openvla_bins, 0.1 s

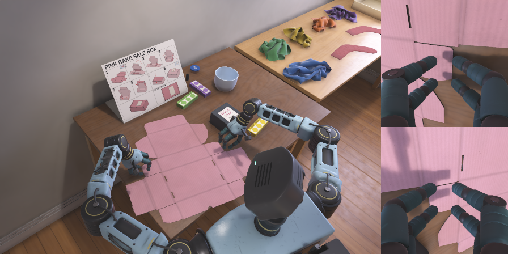R 161 75 1345, -45 73 52, -80 -6 -60, 20, tips 19 -18 131, 19 18 131, -19 18 131, -19 -18 131. L -205 175 1269, 33 51 80, -85 52 2, 20, tips 19 18 131, 19 -18 131, -19 -18 131, -19 18 131. Base. Camera 1093, 7 -68 -73

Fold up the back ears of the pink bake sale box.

126 130 135 128 128 128 45 128 128 128 128 128 128 128 128 128 128 128 128 128 129 129 128 128 128 45 128 128 128 128 128 128 128 128 128 128 128 128 128 128 128
